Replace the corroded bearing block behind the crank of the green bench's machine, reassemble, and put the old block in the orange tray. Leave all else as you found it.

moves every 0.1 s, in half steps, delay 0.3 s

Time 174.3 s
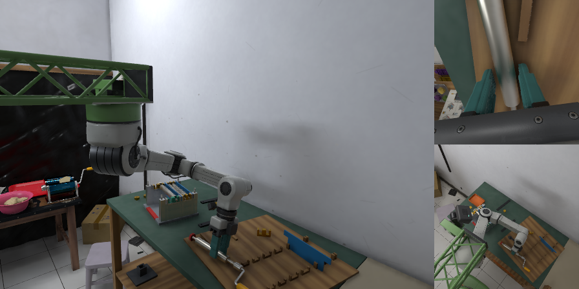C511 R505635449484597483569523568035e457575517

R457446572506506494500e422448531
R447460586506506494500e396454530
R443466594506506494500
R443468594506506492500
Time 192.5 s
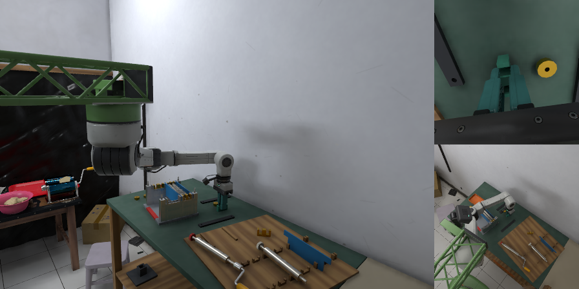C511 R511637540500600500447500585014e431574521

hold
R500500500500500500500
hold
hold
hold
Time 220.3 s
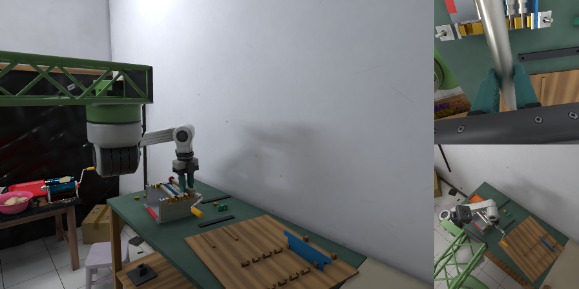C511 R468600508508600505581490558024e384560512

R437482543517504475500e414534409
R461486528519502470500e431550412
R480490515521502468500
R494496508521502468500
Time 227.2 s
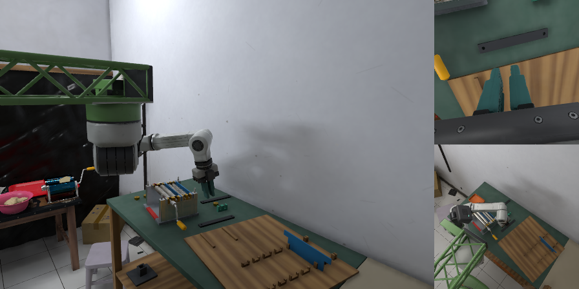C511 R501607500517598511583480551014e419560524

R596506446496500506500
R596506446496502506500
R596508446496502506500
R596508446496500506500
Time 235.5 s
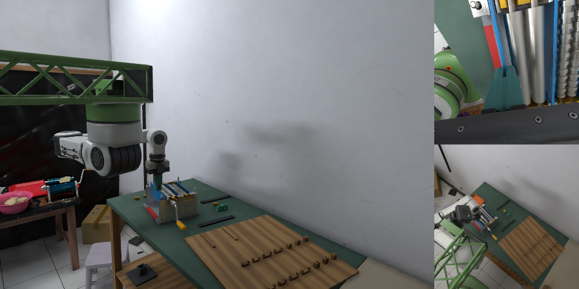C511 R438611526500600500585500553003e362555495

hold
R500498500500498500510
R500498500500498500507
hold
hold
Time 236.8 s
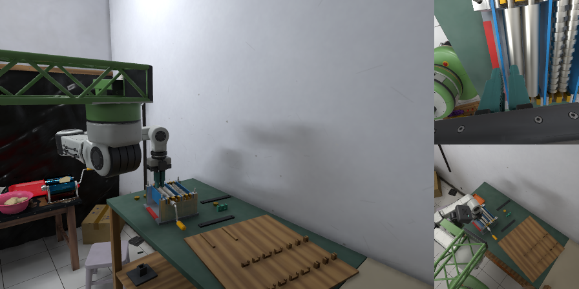C511 R443604524500600500577500564021e365552499

R593498470500428500500e585510555
R591500471500428500500e590502552
R591502471500428500500e592504547
R591510469500428500500e590502541
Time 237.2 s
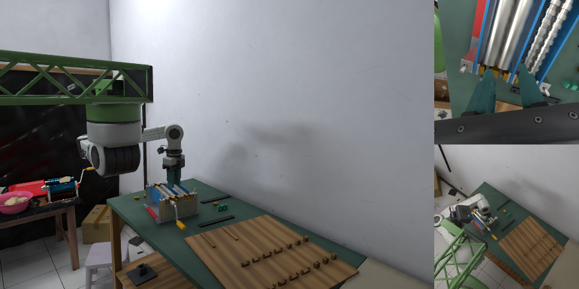C511 R462603518500600500536500593034e381558511

R589522469499430498500e588498533
R576546474499440498500e575502523
R563570480500450500500e558524514
R554584484500458500500e553544505
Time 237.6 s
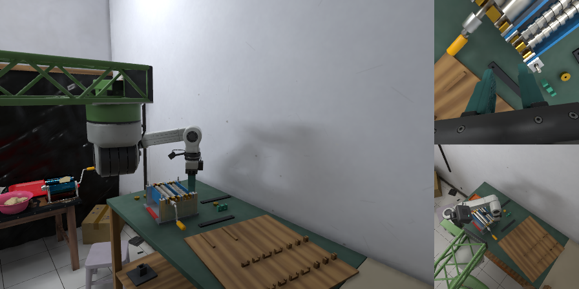C511 R482605512500600501485499599034e401559520

R547584484499462498500e546552499
R534568488499472498500e535542496
R523550492500482500500
R509526497
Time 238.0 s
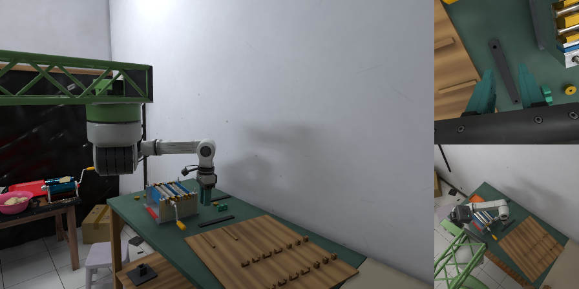C511 R494622508500600500454500589034e413566522

hold
R500498500
hold
hold
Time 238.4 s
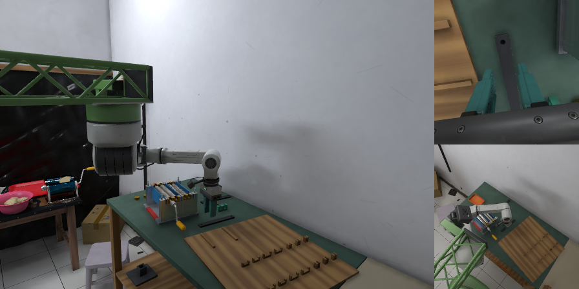C511 R497629507499600500447500584034e416570521

hold
R511512509
R522524514499500498500
R518536511
R508540506
R503538503
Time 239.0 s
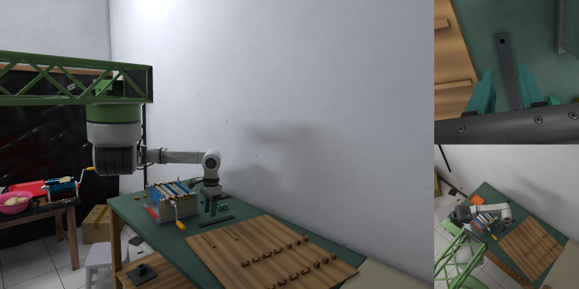C511 R499630508500600500447500585034e418572521

R500528500
R500514500
hold
hold
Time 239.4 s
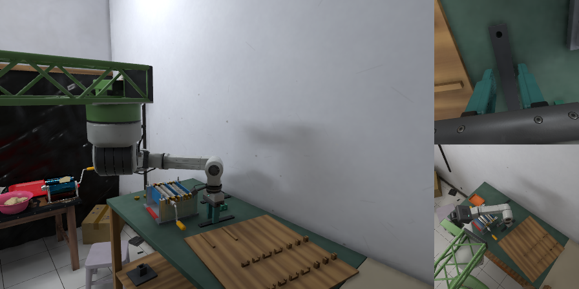C511 R500638509500600500447501585034e418576520

R500500500500500500466
hold
hold
hold
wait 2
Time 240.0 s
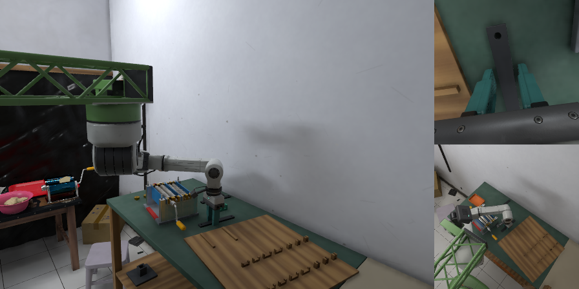C511 R500639510500600500447500585034e418576520

hold
hold
hold
hold
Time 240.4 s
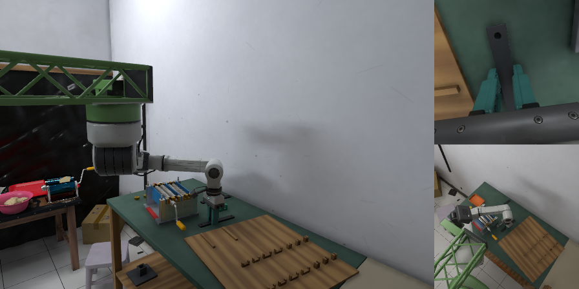C511 R500639510500600500447500585021e418576520

R499482498
R497462499
R485440501e486464509
R472424503e472452510
R453418506
R440418504
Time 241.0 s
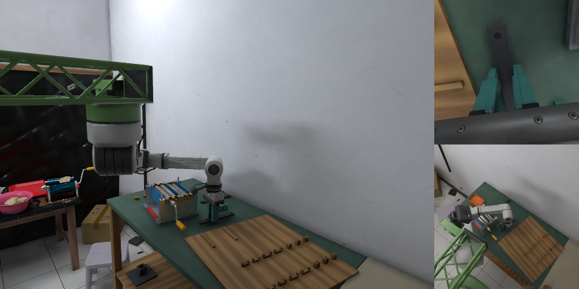C511 R499632509500600500447500585021e417572521

R432420504
R430424505
R424432507
R415442506e419478473
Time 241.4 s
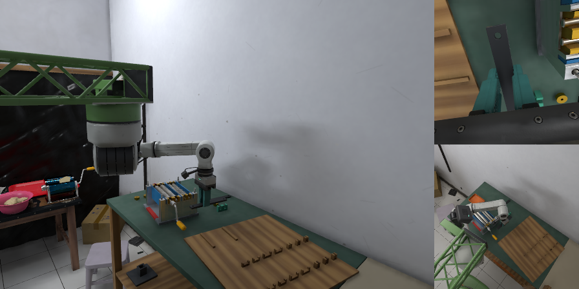C511 R487615510501600500447500585021e405563521

R407462507e410496461
R405484507e410502453
R426504506e426504458
R454514503e450496471
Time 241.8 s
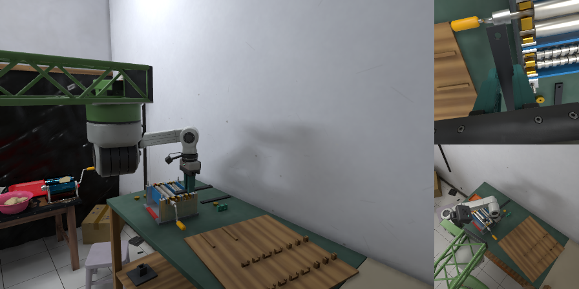C511 R470603512501600500447500585021e388559515

R479512501e474488486
hold
hold
hold
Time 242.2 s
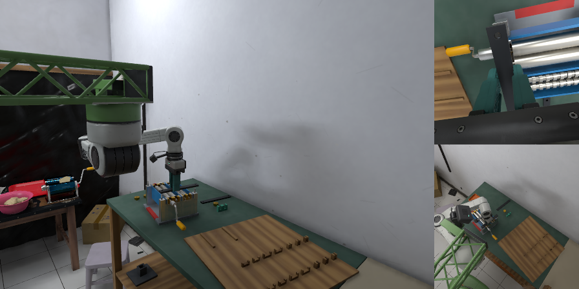C511 R458605512500600500447501585021e377558508

hold
R503508501
R503518503503500501500
R503524501
R500522500
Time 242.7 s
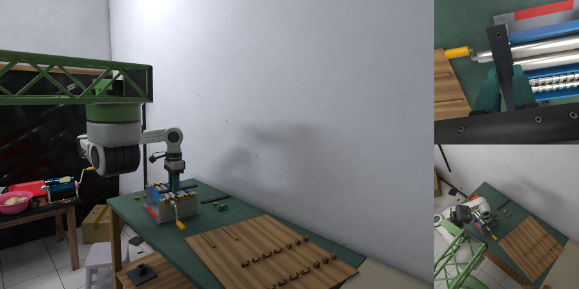C511 R458605513500600500447500585021e377558508

R500520500
R500518500
R499514498
hold
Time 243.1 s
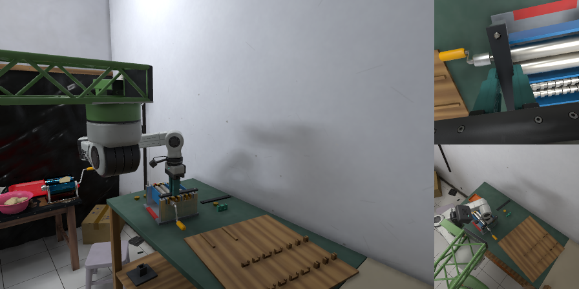C511 R459610513500600501447499585021e377561508

hold
R500506500
R502504499
R501502497
R503502497
hold
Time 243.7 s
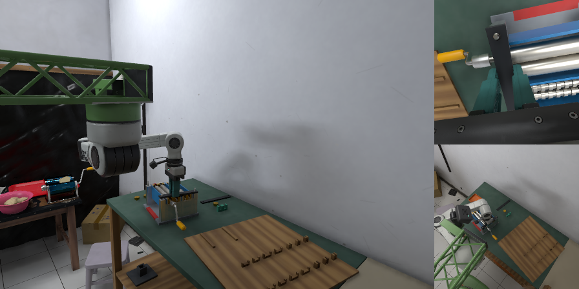C511 R459611513499600501447499585021e377561508

R503500501
R501500504
hold
R499502504
R497502503
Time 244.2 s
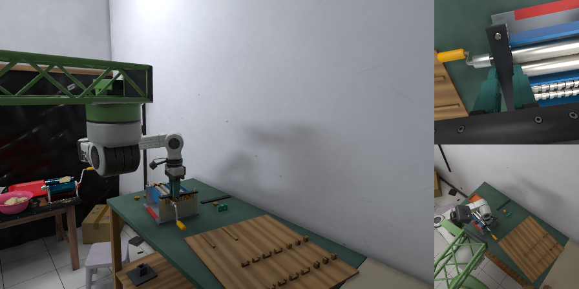C511 R459611513500600501447499584021e377562508

hold
R497500499
hold
R499500496
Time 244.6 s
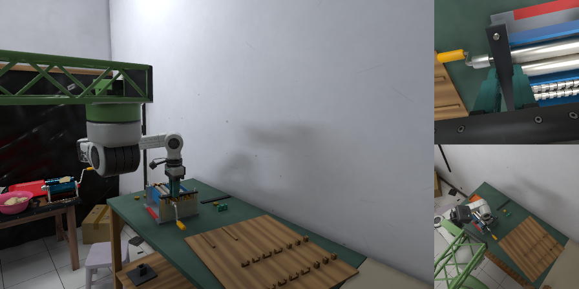C511 R459611513501600501447500585021e376562507

R503500497
hold
R503504501
R499506503
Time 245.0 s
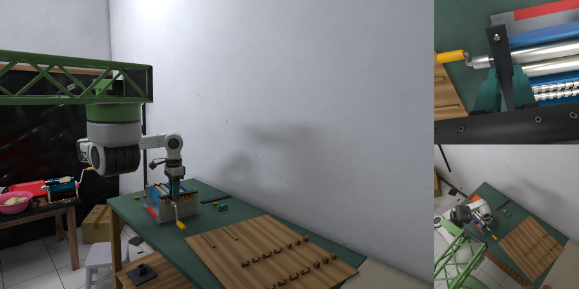C511 R458611513500600501447499584021e376562507

hold
hold
hold
R500502500499498503511
